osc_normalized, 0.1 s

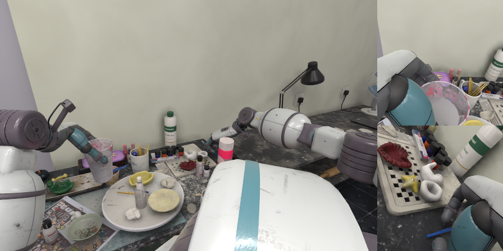R 875 339 11, 7 6 -100, 4 100 6, 17, tips 24 32 133, 25 85 135, 9 54 93. L 415 648 218, 51 -39 -77, -61 -79 0, 72, tips 21 -8 153, 30 -101 155, 6 -100 155. Camera -33 212 551, 88 28 -39, 31 -95 2

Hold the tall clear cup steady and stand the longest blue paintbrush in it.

[0.003, 0.001, -0.008, 0.000, 0.000, 0.000, 0.71, 0.000, 0.000, 0.000, 0.000, 0.000, 0.000, 0.000, 0.000, 0.000, 0.000, -0.085, 0.035, -0.007, 0.010, -0.050, 0.04, 0.000, 0.000, 0.000, 0.000, 0.000, 0.000, 0.000, 0.000, 0.000]
